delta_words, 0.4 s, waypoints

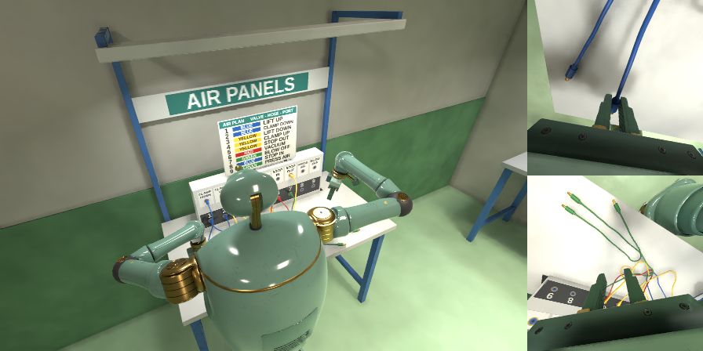R 292 802 1017, -19 98 7, -42 -1 -91, 31. L -308 1008 773, 11 97 -20, 89 0 46, 14. Base. Camera 1079, -2 55 83, 100 4 0

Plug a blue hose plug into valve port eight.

R right 0 L right 31 up 48 near 31 tipnear 2 ccw 25 tipright 2 close 13 B500500500
